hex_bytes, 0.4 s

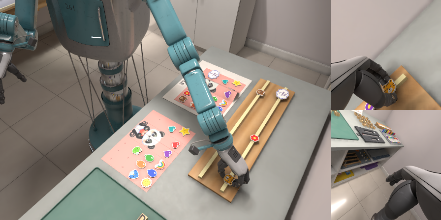R -541 610 666, 0 100 0, -32 0 -95, 96, tips 15 -12 123, 21 106 124, 4 106 125. L 206 749 395, 0 100 0, -78 0 62, 28, tips 15 -24 124, 21 -67 125, 5 -67 125. Base. Camera 781, 0 73 68, 100 0 0

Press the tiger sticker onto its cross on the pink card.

80080080080080080000080080080080080080080080080081081C765800800800DCD800800800800800800800800800800800800
